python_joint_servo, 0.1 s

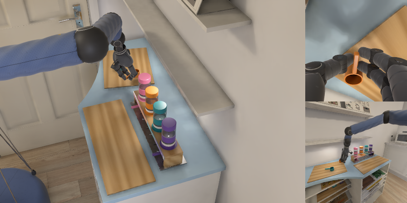R joints 105 26 -116 98 -59 2 45, 847 -57 72, 20 12 -97, -46 89 2, 4, tips 0 -14 176, 15 13 178, -15 12 178. Torso joints 640. Camera 363 -1403 1152, 31 68 -66, 90 -43 -1
arm.servo_j([1.830, 0.455, -2.018, 1.711, -1.033, 0.026, 0.781])
arm.gripper.move(0.004)
arm.move_thumb(0.000, -0.014, 0.176)
arm.move_index(0.015, 0.013, 0.178)
arm.move_middle(-0.015, 0.012, 0.178)
torso.move(0.640)

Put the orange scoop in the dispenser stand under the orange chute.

arm.servo_j([1.850, 0.519, -2.018, 1.841, -1.062, -0.017, 0.912])
arm.gripper.move(0.000)
arm.move_thumb(0.000, 0.003, 0.168)
arm.move_index(0.015, 0.000, 0.172)
arm.move_middle(-0.015, -0.003, 0.172)
torso.move(0.639)
